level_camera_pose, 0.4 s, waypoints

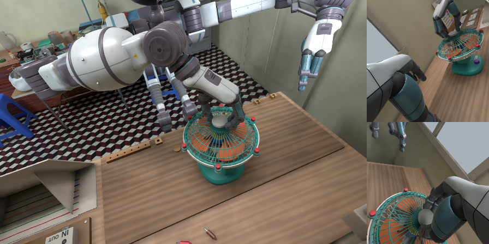R 54 393 363, 1 100 -2, 91 -2 -42, 38, tips 22 28 153, 34 86 154, 9 86 155. L 343 394 512, -7 99 -15, 41 17 90, 68, tips 21 2 153, 22 -118 154, 8 -55 93. Base. Camera 1454, -10 73 67, 99 13 0
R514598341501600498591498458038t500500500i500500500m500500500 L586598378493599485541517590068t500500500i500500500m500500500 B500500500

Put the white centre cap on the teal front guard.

R514601341500600497591499458023t501512498i499494499m500493498 L586598378493598484541518590068
